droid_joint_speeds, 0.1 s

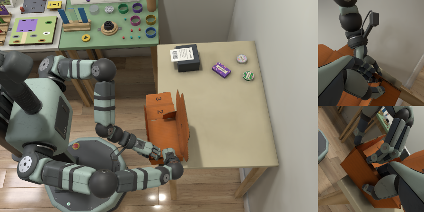R joints 113 19 26 73 -8 -52 -99, 545 -116 833, 1 1 -100, -19 98 1, 4, tips 14 34 103, 20 50 105, 4 50 105, -10 49 102. L joints 120 -14 59 106 60 38 17, 478 -113 878, 33 -11 -94, -90 26 -35, 35, tips 13 -15 105, 18 -62 105, 3 -63 105, -10 -63 102. Torso joints 657. Base. Camera 576 -541 2155, -5 47 -88, 100 -1 -5

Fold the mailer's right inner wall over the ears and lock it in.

[-0.06, -0.02, 0.00, -0.05, -0.01, 0.00, -0.01, 1.00, -0.005, -0.041, 0.021, 0.001, 0.024, 0.005, 0.000, 0.009, 0.000, 0.003, 0.012, 0.005, -0.09, -0.05, -0.09, -0.04, -0.05, 0.08, 0.00, 0.58, 0.000, 0.000, 0.000, 0.000, 0.000, 0.000, 0.000, 0.000, 0.000, 0.000, 0.000, 0.000, 0.000, 0.000, 0.000, 0.00]
